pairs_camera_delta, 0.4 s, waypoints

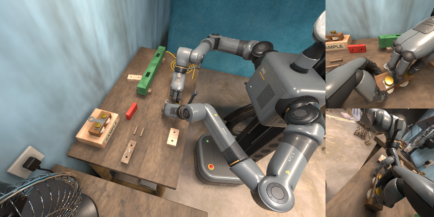R 84 -65 849, -6 62 78, -27 75 -61, 18, tips 16 29 125, 25 64 125, 6 63 125, -13 40 67. L 60 7 826, 18 11 98, 97 12 -19, 43, tips 17 -17 123, 26 -76 125, 6 -76 125, -14 -43 56. Base. Camera 674, 6 -62 -78

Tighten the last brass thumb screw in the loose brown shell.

R: position x=+1 y=+1 z=-1 rotation rx=-3.0 ry=+31.3 rz=+38.9 grip=-17 thumb thumb_x=+3 thumb_y=+19 thumb_z=-6 index index_x=-1 index_y=-8 index_z=-2 middle middle_x=+0 middle_y=-8 middle_z=-3 ring ring_x=+0 ring_y=+0 ring_z=-5 | L: position x=+1 y=+0 z=+0 rotation rx=-0.1 ry=+0.0 rz=-0.1 grip=-15 thumb thumb_x=+3 thumb_y=-26 thumb_z=-6 index index_x=-1 index_y=+14 index_z=-2 middle middle_x=+0 middle_y=+14 middle_z=-4 ring ring_x=+0 ring_y=+0 ring_z=+0 | base forward=+0 left=+0 turn_left=+0.0
